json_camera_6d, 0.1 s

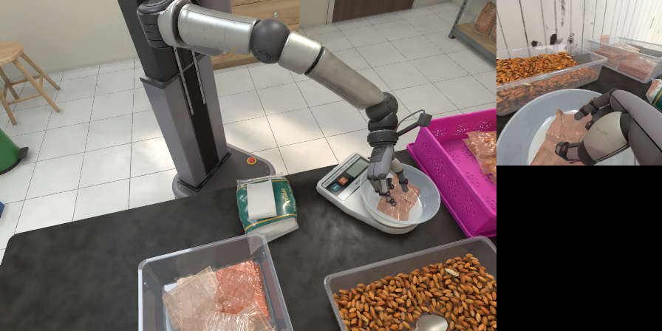R 335 65 699, 54 82 18, -72 56 -41, 24, tips 13 14 105, 13 64 105, 5 37 63, -9 34 55. Camera 1418, -7 -64 -76
{"arm": {"position": [0.335, 0.065, 0.699], "rotation": [0.436, -0.088, -0.895, -0.721, 0.562, -0.406], "gripper": 0.024, "thumb": [0.013, 0.014, 0.105], "index": [0.013, 0.064, 0.105], "middle": [0.005, 0.037, 0.063], "ring": [-0.009, 0.034, 0.055]}}

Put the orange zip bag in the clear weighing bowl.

{"arm": {"position": [0.324, 0.030, 0.672], "rotation": [0.437, -0.087, -0.895, -0.721, 0.562, -0.406], "gripper": 0.024, "thumb": [0.013, 0.015, 0.105], "index": [0.013, 0.064, 0.105], "middle": [0.005, 0.037, 0.062], "ring": [-0.009, 0.034, 0.055]}}
